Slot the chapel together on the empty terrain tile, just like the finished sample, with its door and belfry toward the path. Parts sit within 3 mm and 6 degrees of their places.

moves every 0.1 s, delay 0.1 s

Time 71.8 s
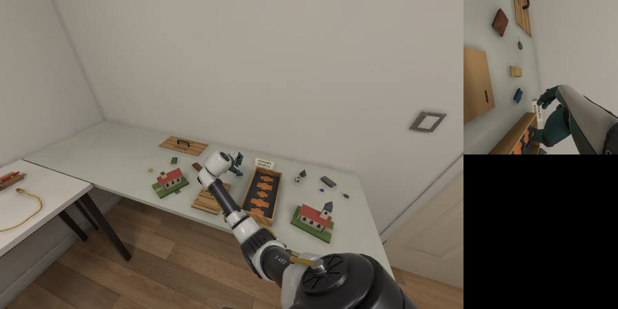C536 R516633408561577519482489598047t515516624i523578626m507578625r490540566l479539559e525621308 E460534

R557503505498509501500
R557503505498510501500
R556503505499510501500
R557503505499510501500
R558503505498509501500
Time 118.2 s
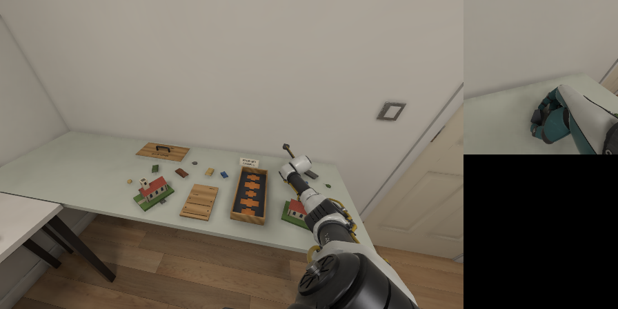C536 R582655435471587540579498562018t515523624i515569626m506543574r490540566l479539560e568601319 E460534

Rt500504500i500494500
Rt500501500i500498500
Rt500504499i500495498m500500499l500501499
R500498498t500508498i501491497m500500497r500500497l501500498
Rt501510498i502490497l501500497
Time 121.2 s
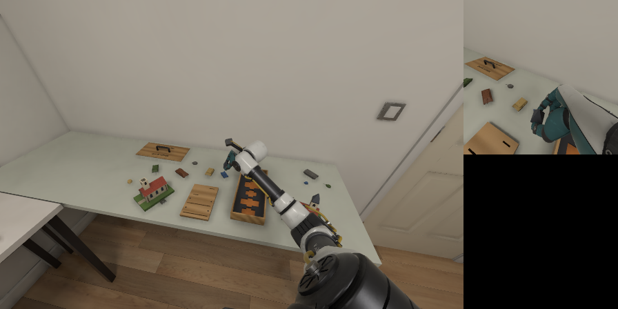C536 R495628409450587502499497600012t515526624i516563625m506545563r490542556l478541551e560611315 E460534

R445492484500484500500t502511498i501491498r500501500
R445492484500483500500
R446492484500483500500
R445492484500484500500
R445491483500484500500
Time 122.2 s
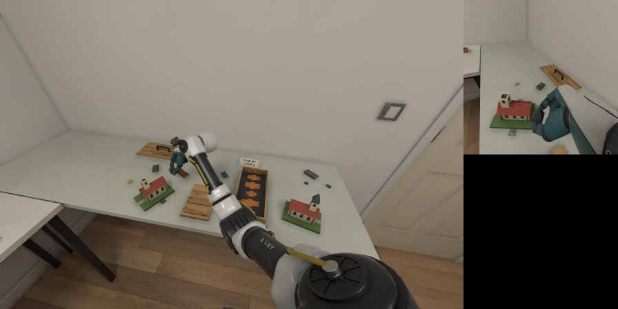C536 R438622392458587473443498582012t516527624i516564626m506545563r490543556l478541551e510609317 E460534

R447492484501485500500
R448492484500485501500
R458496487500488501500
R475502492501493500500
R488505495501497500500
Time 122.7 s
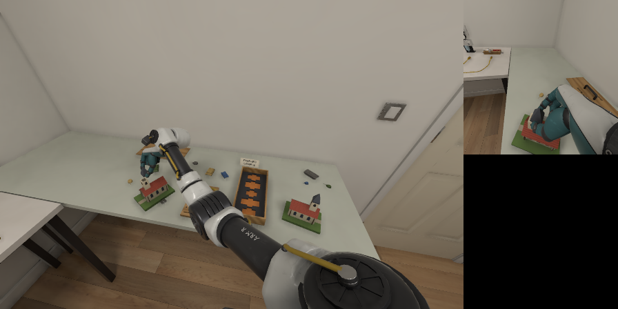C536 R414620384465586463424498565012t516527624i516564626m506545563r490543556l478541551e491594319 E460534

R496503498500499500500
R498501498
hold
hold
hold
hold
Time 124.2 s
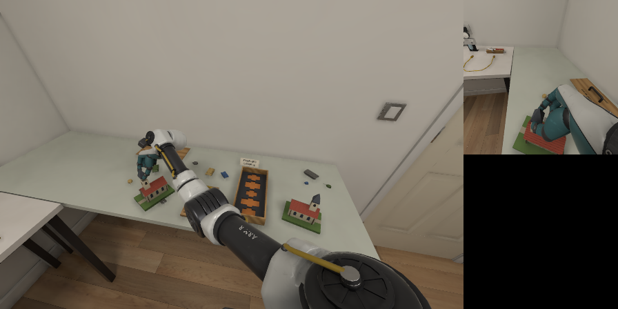C536 R412622384466586463423498564012t516527624i515563626m506545563r490543556l478541551e488592319 E460534

hold
R500498498
R499501498
R499504498501499500500
R500506498501499499500
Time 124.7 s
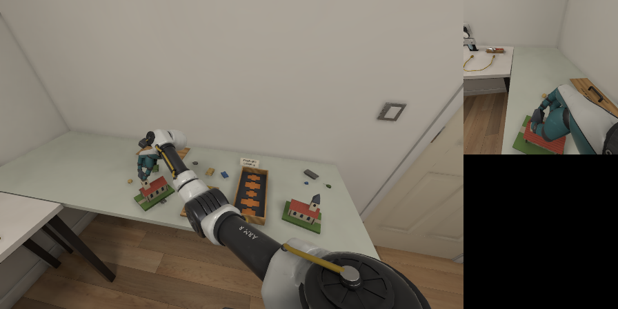C536 R412623384466586463423498564012t516527624i515563626m506545563r490543556l478541551e488592319 E460534

R500505498501500499500
R500503499
R500503498
hold
R500500498
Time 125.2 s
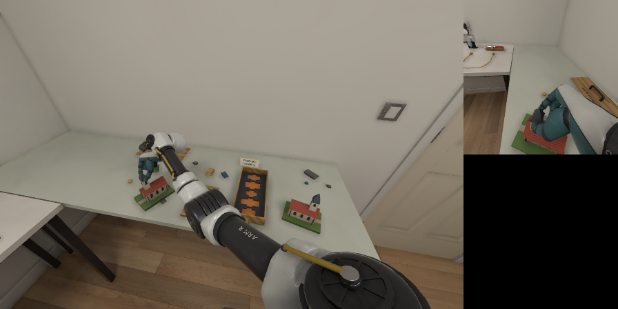C536 R412626384467587464423497564012t516527624i515563626m506545563r490543556l478541551e488592319 E460534

hold
hold
Rt499510498
hold
hold
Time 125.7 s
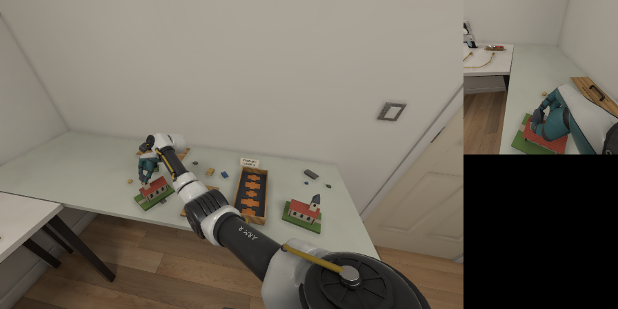C536 R412626384467587464423497564012t515527624i515563626m506545563r490543556l478541551e488592318 E460534

hold
R500500498
R500501498
R500501498
hold
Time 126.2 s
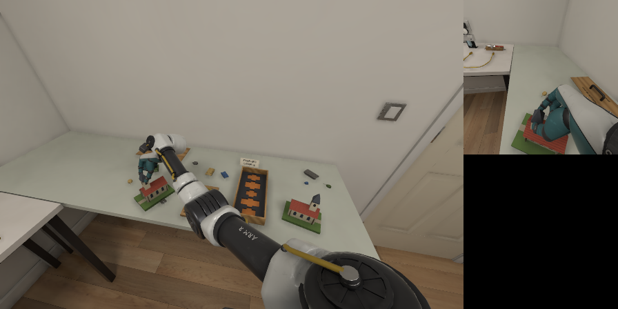C536 R412627384467587464423497564012t514527625i515563626m506545563r490543556l478541551e488592318 E460534

hold
Rt501505499i501495499
Rt500499500i500499500
Rt500498500i500502500
Rt500496500i500504500
R500498498t500495500i500507500m500500502r500499502l500499501
Rt500497500m500500504r500498504l500498505
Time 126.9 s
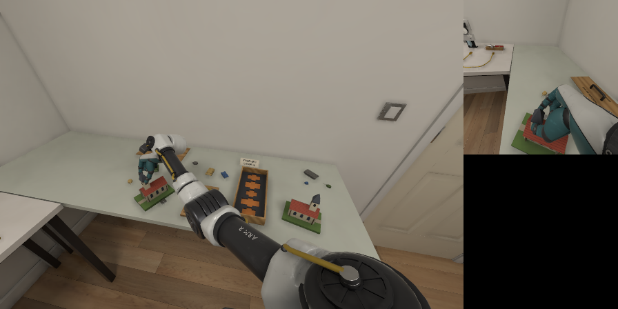C536 R412627384467587464423498564016t514525625i515566626m506545563r490543556l478541551e488592318 E460534

Rt501500500i500503500m500500506r500499503
Rm500500506r500499506
Ri500499500l501500502
Rt500501500r500499505
Rm500500502r500500502l500500502
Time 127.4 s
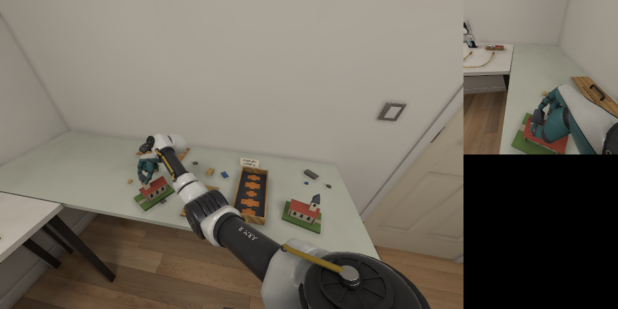C536 R412627384467587464423498564020t515523625i515571626m506545571r490541563l478539556e488593318 E460534

Rr500500502l500500502
Rm500500502
Rl500500502
Rm500499501
R500497499t500496500i500504500m500499501
R500492499t500484500i500516500l501500500
R500485498t500473500i500527500
R500477498t500474499i500526498
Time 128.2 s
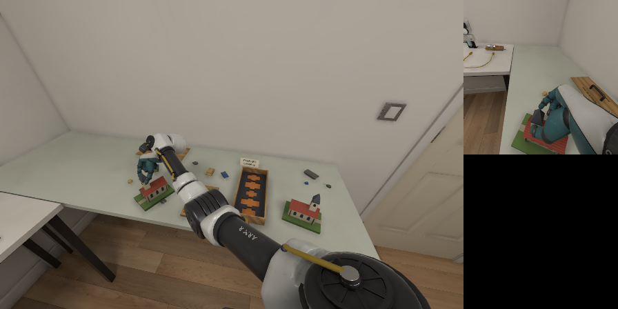C536 R412626384467587464423498564027t515518625i515576626m507544574r490540566l478539560e488592318 E460534

R501471497t500480498i500518497
R504468494
R509468489
R518474480
R526482473
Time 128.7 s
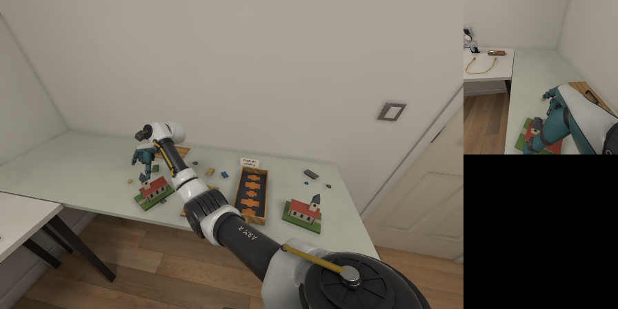C536 R413613382467587464423497564071t515488623i515605624m507543574r490540566l479539559e488593318 E460534

R530486469
R529487470
R523489476
R515493483
R507495490
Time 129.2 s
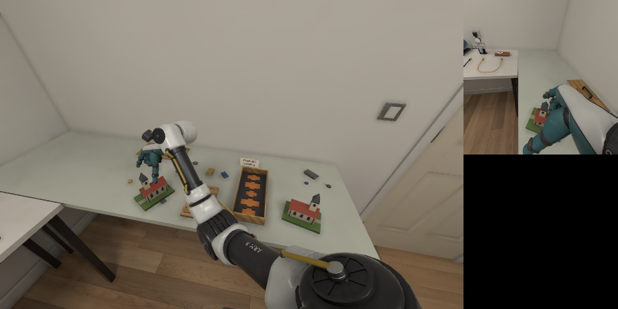C536 R427605369467587465423497564071t515488623i515605624m507543574r490540566l479539559e496607312 E460534

R503497494
R502497497
hold
hold
hold
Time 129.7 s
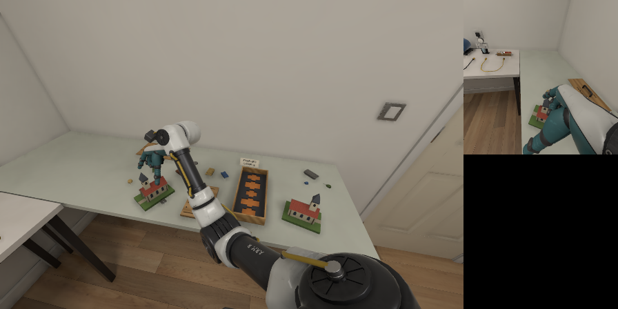C536 R429604366467587464423497564071t515488623i515605624m507543574r490540566l479539559e498608312 E460534

hold
hold
hold
hold
hold
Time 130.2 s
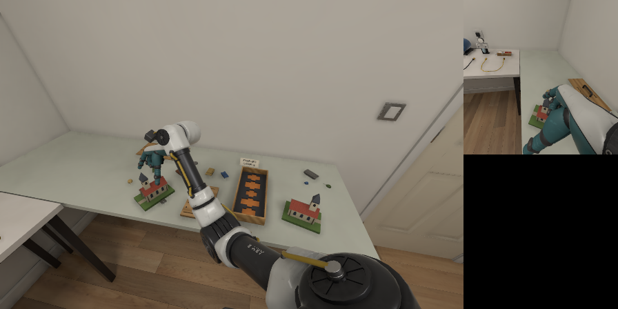C536 R429604366467587464423498564071t515488623i515605624m507543574r490540566l479539559e498608312 E460534

hold
hold
hold
hold
hold
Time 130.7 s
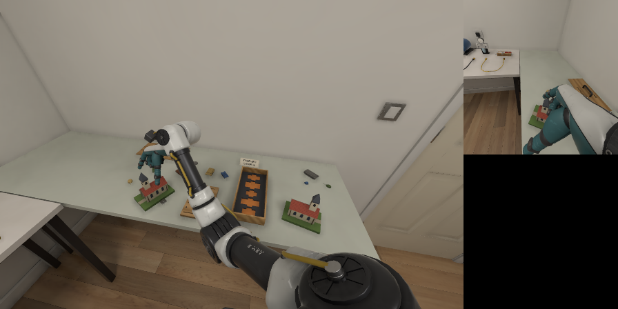C536 R429604366467587464423498564071t515488623i515605624m507543574r490540566l479539559e498608312 E460534

done
